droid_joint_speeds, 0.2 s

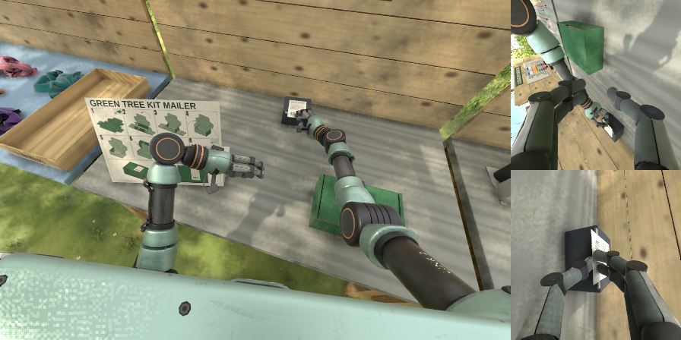R joints 39 -4 42 67 -26 -65, 799 -96 79, 84 45 -30, 34 -2 94, 0, tips 0 -8 144, 12 4 145, -12 8 147. L joints 3 1 125 57 -102 -70, 428 49 184, 18 -81 -55, 19 58 -79, 30, tips 0 25 145, 12 -23 146, -12 -23 147. Torso joints 711. Base. Head 7 56. Camera 124 9 660, 55 7 -83, 12 -99 0

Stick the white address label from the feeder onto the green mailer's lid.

[0.09, 0.00, 0.14, -0.84, -0.24, 1.01, 1.00, 0.000, 0.000, 0.000, 0.000, 0.000, 0.000, 0.000, 0.000, 0.000, 0.00, 0.01, 0.00, 0.01, 0.00, 0.00, 0.76, 0.000, 0.000, 0.000, 0.000, 0.000, 0.000, 0.000, 0.000, 0.000, 0.000, 0.000, 0.000, 0.00, 0.00, 0.00]
